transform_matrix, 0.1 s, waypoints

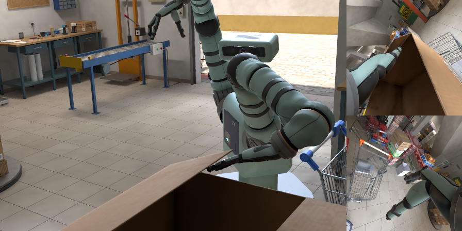R 281 24 1706, 0 0 -100, 100 0 0, 81, tips 13 -10 103, 18 89 104, 3 90 105. L 204 600 1440, 26 3 -97, -84 51 -21, 24, tips 46 -87 62, 22 -118 85, 3 -129 85. Camera 496 1508 1904, -14 -94 -30, -99 16 -5
right matrix: 0.000 1.000 -0.001 0.281 1.000 0.000 0.001 0.024 0.001 -0.001 -1.000 1.706; gripper: 0.081; thumb: 0.013 -0.010 0.103; index: 0.018 0.089 0.104; middle: 0.003 0.090 0.105
left matrix: -0.486 -0.836 0.257 0.204 -0.860 0.509 0.030 0.600 -0.156 -0.206 -0.966 1.440; gripper: 0.024; thumb: 0.046 -0.087 0.062; index: 0.022 -0.118 0.085; middle: 0.003 -0.129 0.085

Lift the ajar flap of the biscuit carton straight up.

right matrix: 0.001 1.000 0.000 0.280 1.000 -0.001 0.003 0.024 0.003 0.000 -1.000 1.706
left matrix: -0.484 -0.836 0.258 0.209 -0.861 0.508 0.033 0.595 -0.159 -0.206 -0.966 1.451; thumb: 0.047 -0.087 0.062; index: 0.023 -0.120 0.082
